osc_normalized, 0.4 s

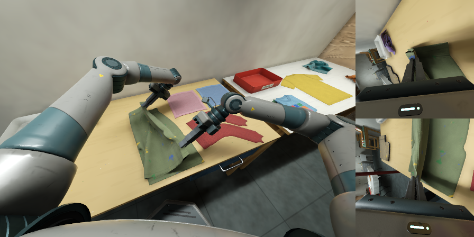R 393 7 943, -34 66 -67, 31 -60 -74, 3. L 685 264 886, -24 70 -67, 22 -64 -74, 7. Base. Head 5 48. Camera 135 6 1400, 66 6 -75, 9 -100 0

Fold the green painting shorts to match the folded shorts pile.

[0.076, -0.146, -0.315, 0.179, 0.093, -0.006, 0.93, 0.034, -0.082, -0.141, 0.194, 0.060, -0.058, 0.89, 0.000, 0.000, 0.000, 0.000, 0.000]
